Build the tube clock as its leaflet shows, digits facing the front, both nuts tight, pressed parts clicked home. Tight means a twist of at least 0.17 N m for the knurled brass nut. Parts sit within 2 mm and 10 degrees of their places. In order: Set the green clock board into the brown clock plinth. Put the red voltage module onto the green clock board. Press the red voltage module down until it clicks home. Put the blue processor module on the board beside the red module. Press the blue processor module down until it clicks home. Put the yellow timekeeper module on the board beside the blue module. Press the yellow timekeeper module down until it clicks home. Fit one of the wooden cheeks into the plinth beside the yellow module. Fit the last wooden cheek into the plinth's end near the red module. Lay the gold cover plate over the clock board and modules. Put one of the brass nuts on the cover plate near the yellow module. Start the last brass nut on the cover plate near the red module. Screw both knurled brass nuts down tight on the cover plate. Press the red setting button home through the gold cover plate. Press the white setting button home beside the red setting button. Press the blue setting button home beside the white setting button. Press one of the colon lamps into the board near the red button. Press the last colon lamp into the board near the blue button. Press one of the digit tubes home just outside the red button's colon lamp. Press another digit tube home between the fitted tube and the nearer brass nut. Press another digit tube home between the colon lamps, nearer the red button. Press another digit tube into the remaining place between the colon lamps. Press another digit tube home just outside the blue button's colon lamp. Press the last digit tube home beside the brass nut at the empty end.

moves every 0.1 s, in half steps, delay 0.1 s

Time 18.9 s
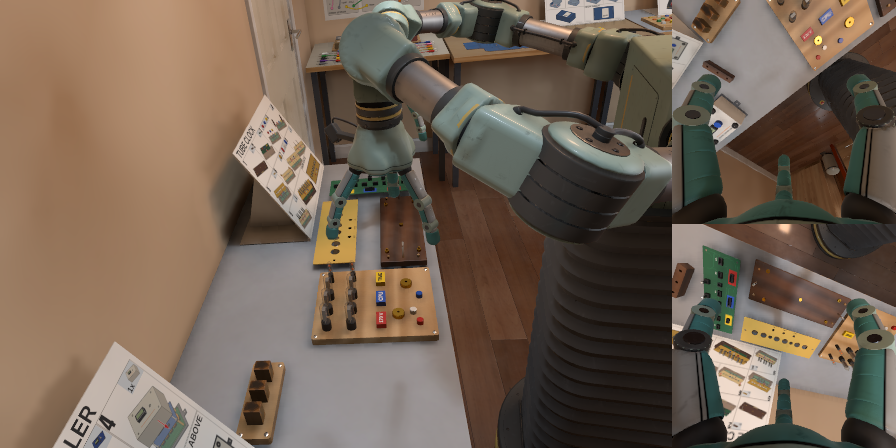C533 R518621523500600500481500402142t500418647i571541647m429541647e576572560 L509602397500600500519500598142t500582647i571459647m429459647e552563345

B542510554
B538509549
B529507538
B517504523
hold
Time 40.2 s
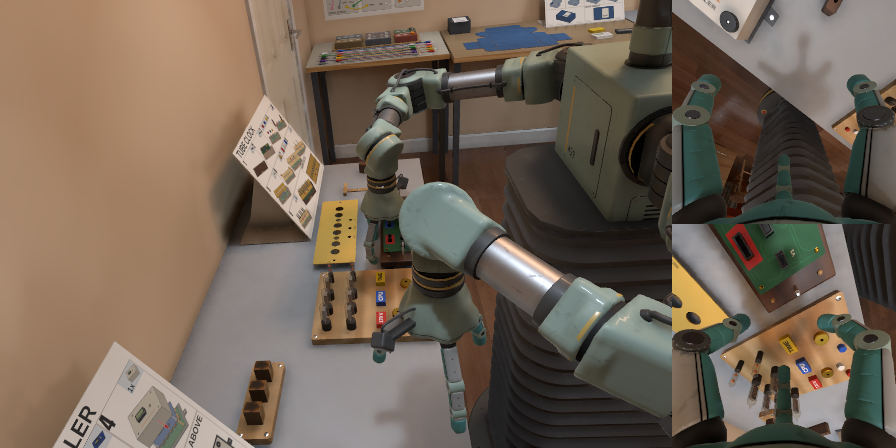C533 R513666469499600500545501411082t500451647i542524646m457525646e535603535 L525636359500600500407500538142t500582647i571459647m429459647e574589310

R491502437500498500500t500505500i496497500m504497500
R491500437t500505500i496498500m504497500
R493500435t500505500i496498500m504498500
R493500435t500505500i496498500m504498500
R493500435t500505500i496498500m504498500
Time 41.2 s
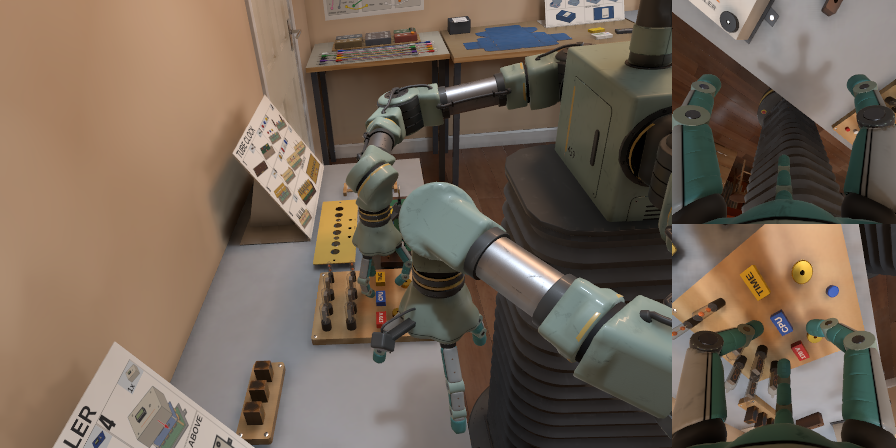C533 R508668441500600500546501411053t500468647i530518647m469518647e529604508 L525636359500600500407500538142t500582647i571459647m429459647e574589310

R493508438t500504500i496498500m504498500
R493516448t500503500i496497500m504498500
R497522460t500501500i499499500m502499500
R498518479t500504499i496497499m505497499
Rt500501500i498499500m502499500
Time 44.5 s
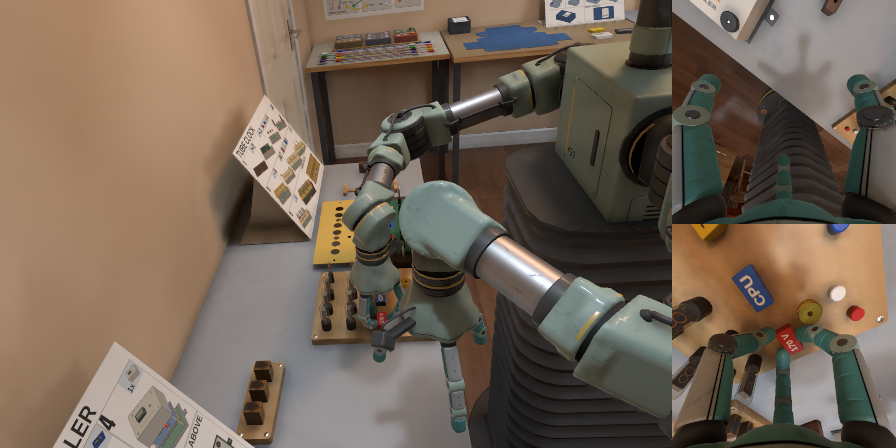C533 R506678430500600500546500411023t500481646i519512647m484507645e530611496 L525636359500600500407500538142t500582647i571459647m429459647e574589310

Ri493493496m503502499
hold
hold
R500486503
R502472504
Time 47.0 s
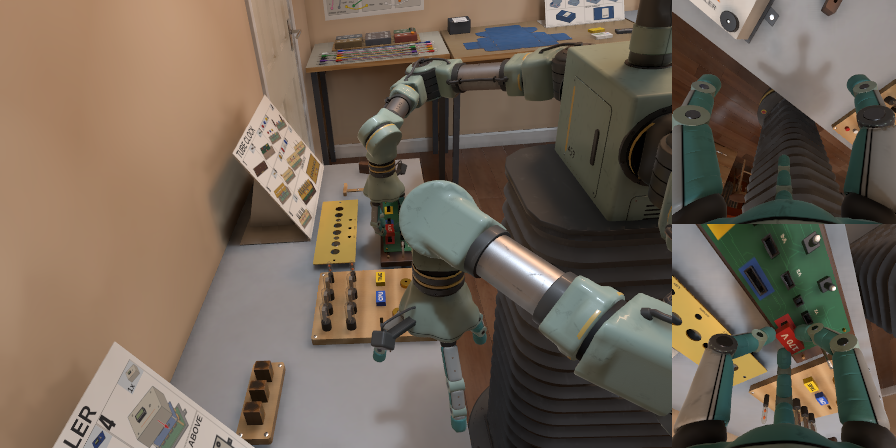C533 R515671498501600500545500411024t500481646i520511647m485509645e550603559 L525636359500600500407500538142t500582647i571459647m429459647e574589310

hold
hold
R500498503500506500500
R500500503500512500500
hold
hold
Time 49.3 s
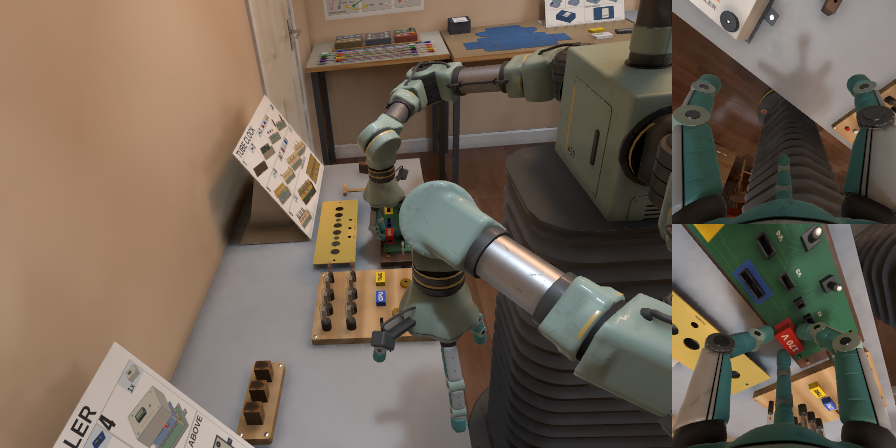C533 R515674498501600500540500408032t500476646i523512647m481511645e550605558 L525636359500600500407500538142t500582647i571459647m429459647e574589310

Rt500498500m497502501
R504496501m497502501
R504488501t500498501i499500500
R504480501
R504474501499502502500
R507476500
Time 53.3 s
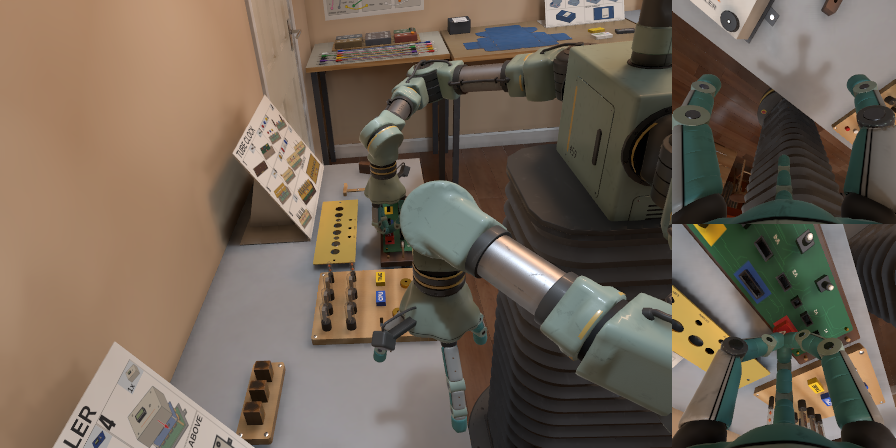C533 R515671498500600500539500408000t500493644i506503644m495503644e550604559 L525636359500600500407500538142t500582647i571459647m429459647e573589310

R506488499t500496501i502501500m498501500
R506482499t500491502i507505502m492504502
R504476498t500492502i507505502m492504502
R501474488500498500500t500494502i506504502m493504502
R497474470t500495501i506503501m494504501 L503498502
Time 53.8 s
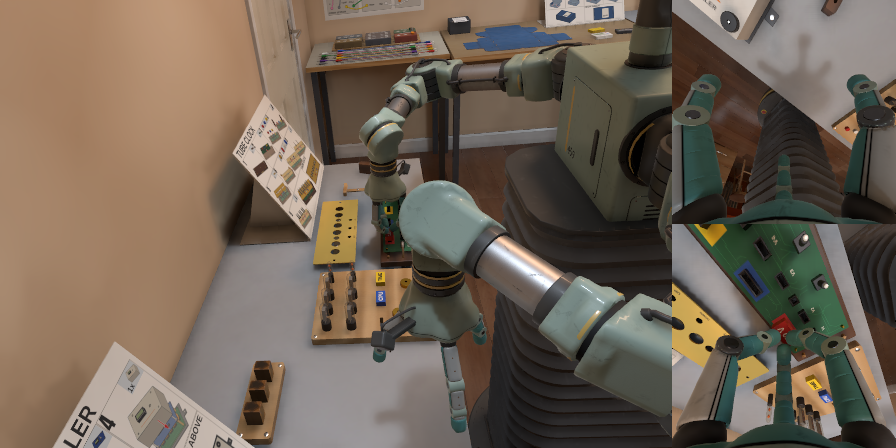C533 R516668497500600500539500408015t500484646i513508646m487507646e550602559 L525635359500600500407500538142t500582647i571459647m429459647e574589310

R490478436500496500500
R485484402t500496500i504502500m497502500
R482494375500496500500t500497500i503502500m497502500
R480500364500496500500t500496500i504502500m497502500
R481506360500494500500t500496500i504502500m496502500
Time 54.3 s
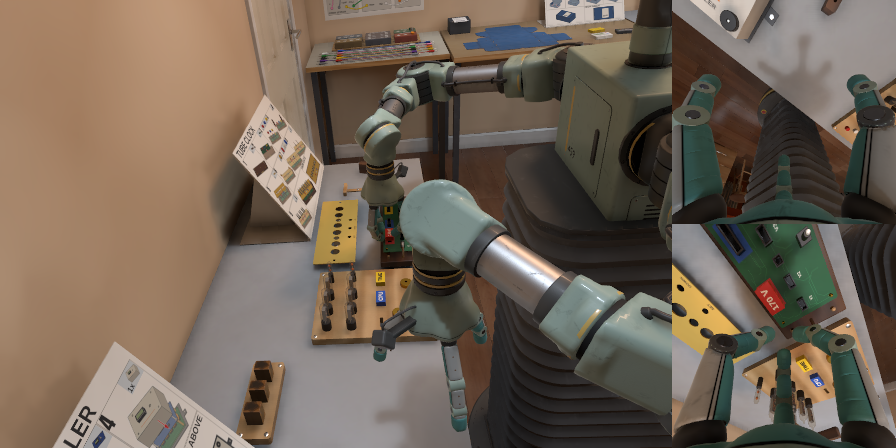C533 R512666478500600500542500409028t500478647i519511646m481511646e539602543 L525636359500600500407500538142t500582647i571459647m429459647e574589310

R480510361499494502500t500496500i504502500m496502500
R480514364499494502500t500496500i504502500m496502500
R481518373t500497500i503502500m497502500
R487522399499496502500t500498500
R491524431
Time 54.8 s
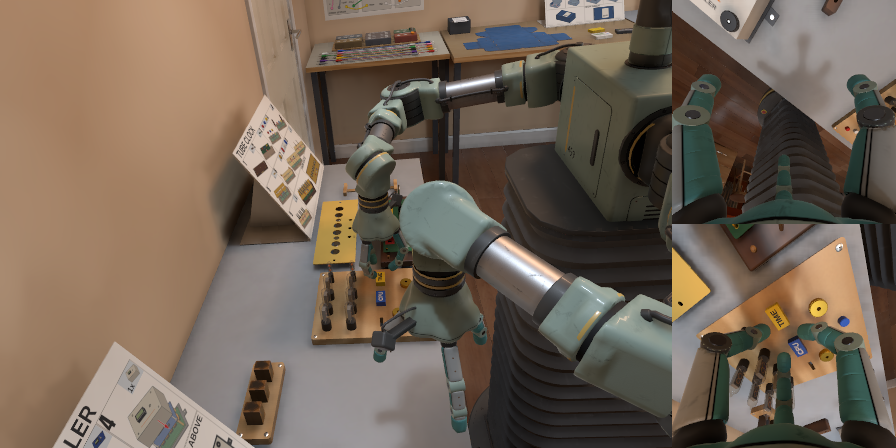C533 R508669453500600500545500411038t500473647i524513646m477514646e530605517 L525636359500600500407500538142t500582647i571459647m429459647e574589310

R496516465
hold
hold
hold
R503498502500500500500
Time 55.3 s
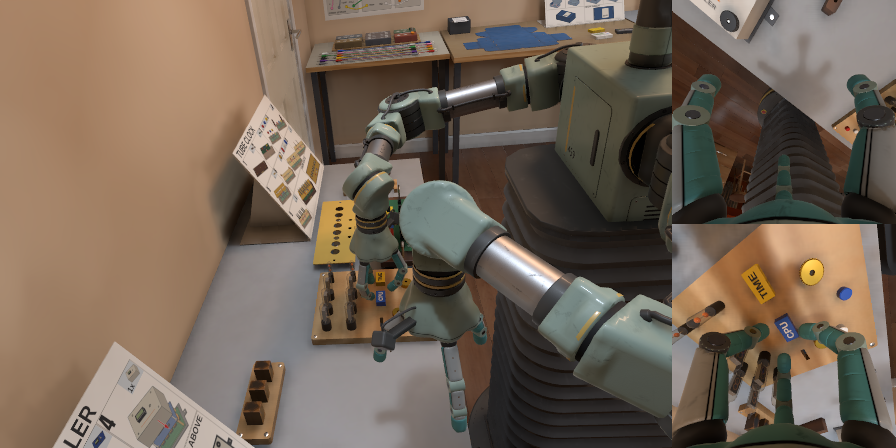C533 R507672446500600500546500411040t500472647i524514646m476514646e530607512 L525636359500600500407500538142t500582647i571459647m429459647e574589310

hold
R502506501
R500520503500502500500
R500532503
R502536504
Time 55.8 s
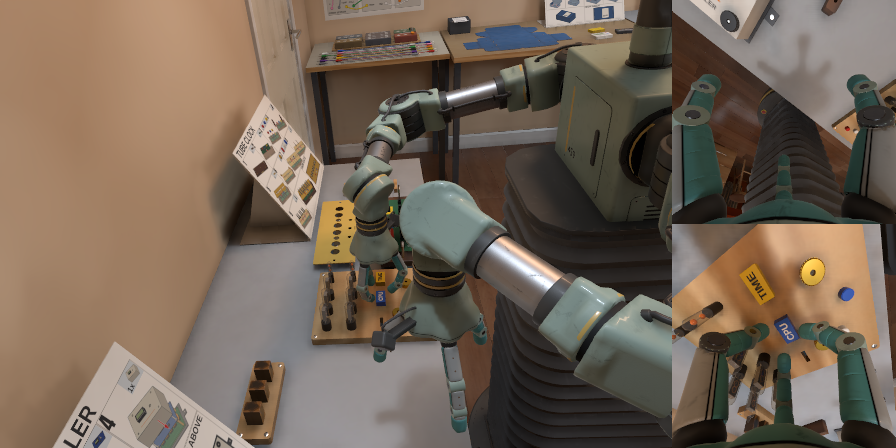C533 R506675446500600500545500411040t500472647i524514646m476514646e530609512 L525636359500600500407500538142t500582647i571459647m429459647e574589310

R502528504
hold
hold
hold
Rt500505500i496498500m504498500
R502498501
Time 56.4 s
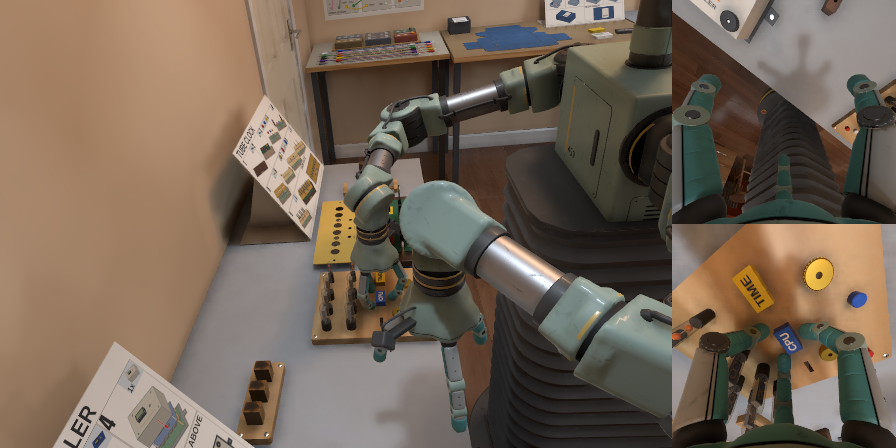C533 R506678446500600500545500411039t500472647i524514646m476514646e531611512 L525636359500600500407500538142t500582647i571459647m429459647e574589310

Rt500505500m504498500
Rt500504500i496498500m504498500
Rm503498500
Rt500503499i497498499m503498499
Rt500506498i493496497m506496497
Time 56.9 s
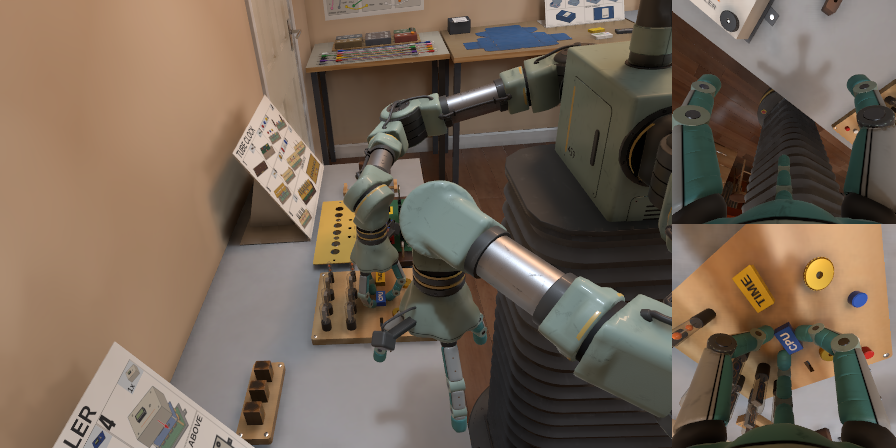C533 R506678446500600500545500411028t500478647i520512647m481511647e531611512 L525636359500600500407500538142t500582647i571459647m429459647e574589310

hold
Rt500506498i492495497m506497498
Rm505499499
Ri492494497
Ri493494497m505500499
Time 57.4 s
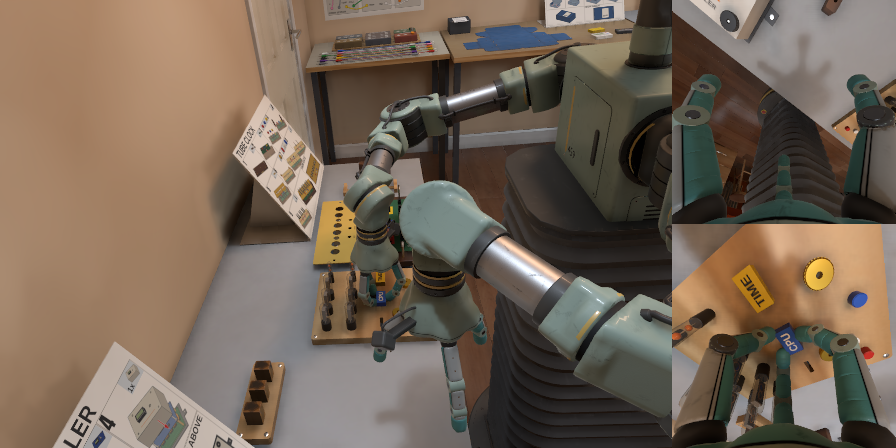C533 R506678446500600500545500411024t500480646i519511646m484508646e531611512 L525636359500600500407500538142t500582647i571459647m429459647e574589310

hold
hold
R503486502
R503472502
R503462507m505501498
R504460515
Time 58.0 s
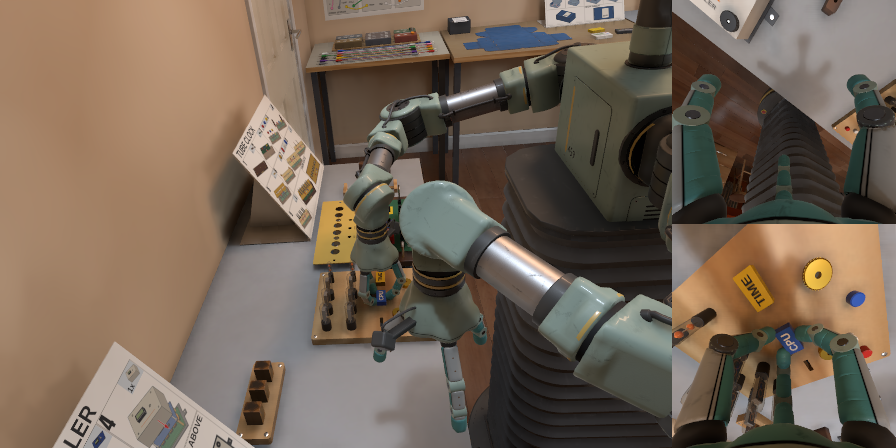C533 R506675446500600500545500411024t500481646i519511647m484509646e530609512 L525636359500600500407500538142t500582647i571459647m429459647e574589310

R507458545
R512456578
R516458611i493493496
R518466629
R519474637
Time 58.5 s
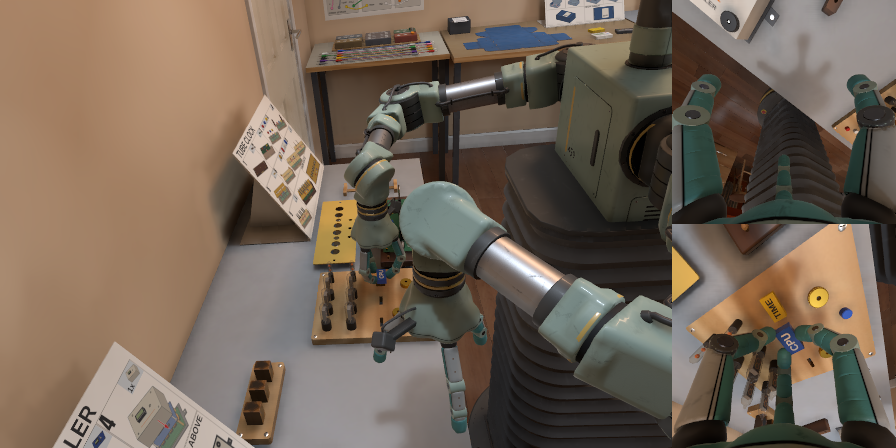C533 R508668459500600500545500411024t500481646i520511647m485510645e533604528 L525636359500600500407500538142t500582647i571459647m429459647e574589310

R519482640m503501499
R519486640
R519490640
R519494640
R521500641
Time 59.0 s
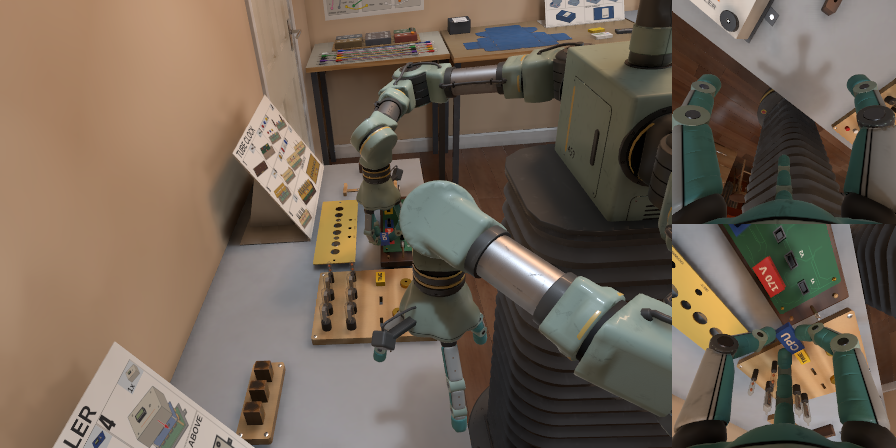C533 R512665488500600500545500411024t500481646i520511647m485510645e545600553 L525636359500600500407500538142t500582647i571459647m429459647e574589310

R519508637
R519518627
R514526597
R511530563i492494496m502501500
R505524531
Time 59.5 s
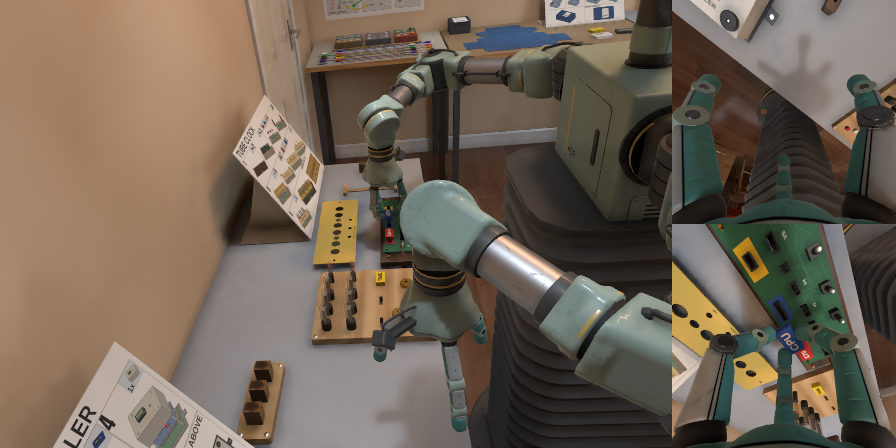C533 R516668513500600500545500411024t500481646i520511647m485510645e559600569 L525636359500600500407500538142t500582647i571459647m429459647e574589310

R503512512
hold
hold
hold
R502498501500506500500
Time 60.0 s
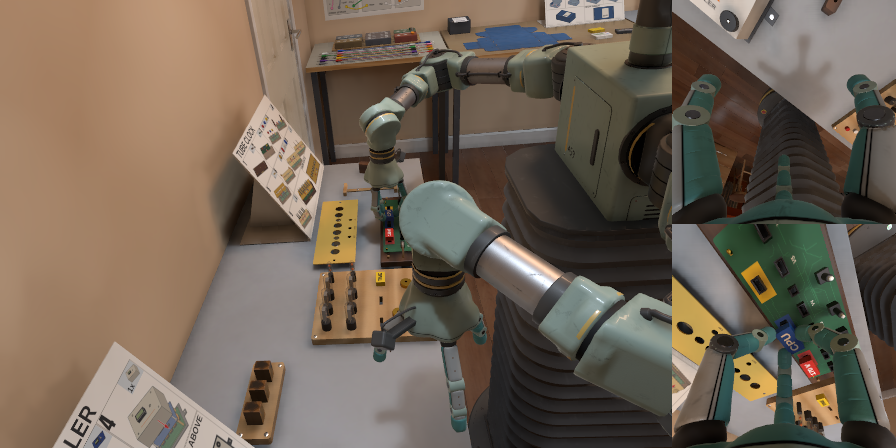C533 R516671515500600500545500411025t500481646i520511646m484510646e560601570 L525636359500600500407500538142t500582647i571459647m429459647e574589310

R499500502500512500500
hold
R500500500
R503502500
R503506500
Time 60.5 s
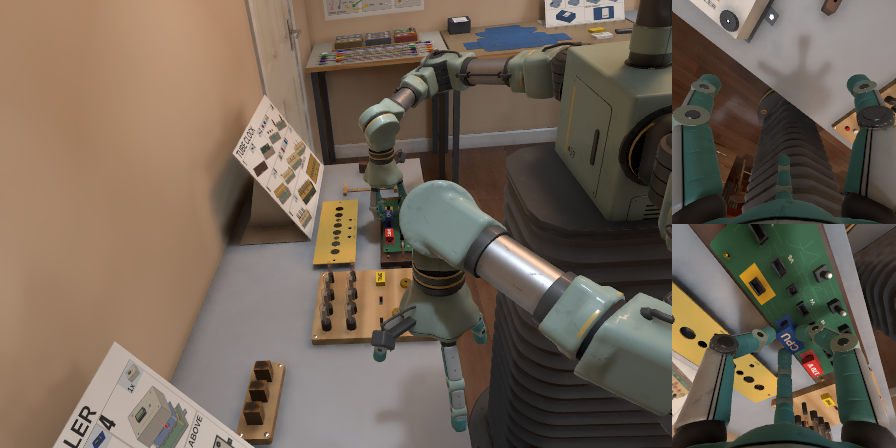C533 R516671516500600500540500408025t500481646i520511646m484510646e560602570 L525636359500600500407500538142t500582647i571459647m429459647e574589310

R503510500
R502510501
R502510501
R502508501
hold
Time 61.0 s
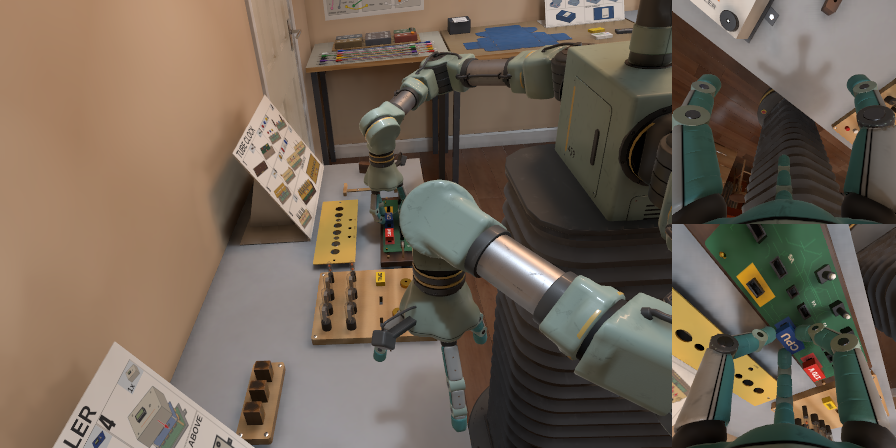C533 R516674516500600500540500408024t500481646i520511646m484510646e560603569 L525636359500600500407500538142t500582647i571459647m429459647e574589310

R503502500
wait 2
Rt501508496i486490492m507498497
R503500500t501508497i487491494m508497497
Rt500502499i496497498m502499499
Rt500499500i501501500m499501500
Rt500497500i502501500m497502500
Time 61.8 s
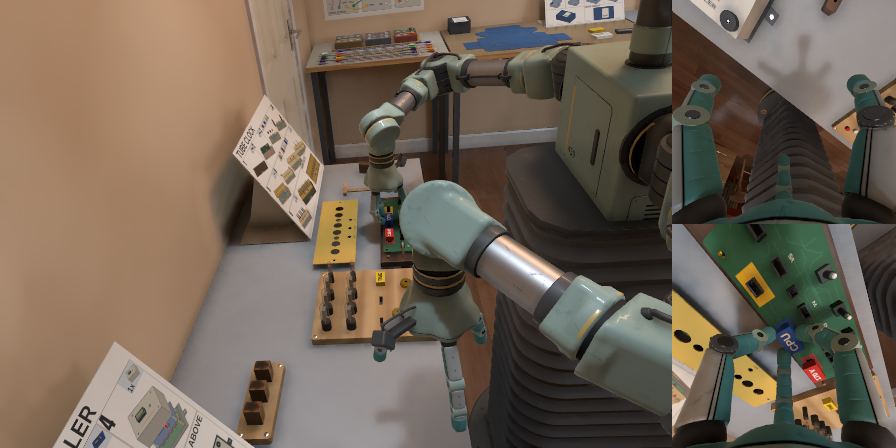C533 R516674515500600500540500409026t500480646i521512646m484509645e560603569 L525636359500600500407500538142t500582647i571459647m429459647e574589310

Rt500496500i503502500m496503500
Rm496503501
Rt500497500
Rt500498500i499500500m497502501
R502496501t500498500
R503488502
R503480502m499500500
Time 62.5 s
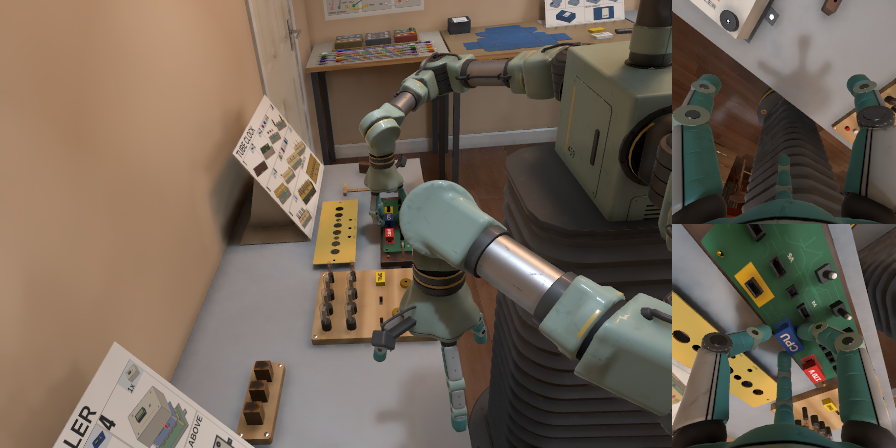C533 R516674515500600500540500409035t500475646i522513646m479513646e560603569 L525636359500600500407500538142t500582647i571459647m429459647e574589310

R507474500m499500500
R508476499
R507482497
hold
hold
